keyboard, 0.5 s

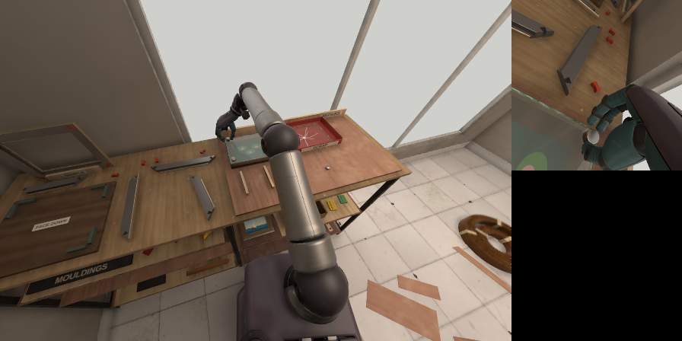R -137 539 652, 0 100 0, -98 0 -18, 22, tips 16 29 124, 24 66 125, 6 65 125, -10 40 66, -21 39 59. Base. Camera 609, 0 77 64, 100 0 0

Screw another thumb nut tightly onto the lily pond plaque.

> r1 s1 x22 thumb 2 27 -10 index -2 -14 -4 middle 0 -13 -6 ring 0 0 -4 little 1 1 -4
